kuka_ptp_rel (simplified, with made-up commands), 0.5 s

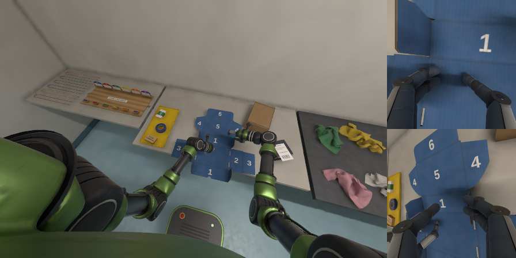R joints 5 14 79 69 -79 74, 641 -106 924, 41 41 -82, 3 -90 -44, 43, tips 0 -31 146, 12 29 146, -12 29 147. L joints -17 3 86 31 -58 89, 562 57 823, 44 9 -89, 4 -100 -8, 43, tips 0 31 145, 12 -30 147, -12 -28 146. Torso joints 703. Base. Head 15 55. Camera 99 19 1698, 56 15 -82, 26 -97 0

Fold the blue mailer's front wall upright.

R: PTP_REL {A1 -5.04, A2 -9.30, A3 23.34, A4 -23.30, A5 -12.69, A6 -1.92}
R: GRIP(79.8)
R: SET_thumb({thumb_x 0.0, thumb_y -17.8, thumb_z 0.4})
R: SET_index({index_x 0.0, index_y 17.6, index_z -0.5})
R: SET_middle({middle_x 0.0, middle_y 18.9, middle_z 0.4})
L: PTP_REL {A1 11.52, A2 4.74, A3 -7.34, A4 23.73, A5 -14.07, A6 -10.32}
L: GRIP(55.2)
L: SET_thumb({thumb_x 0.0, thumb_y -4.6, thumb_z -1.0})
L: SET_index({index_x 0.0, index_y 1.5, index_z 0.0})
L: SET_middle({middle_x 0.0, middle_y 0.6, middle_z -1.0})
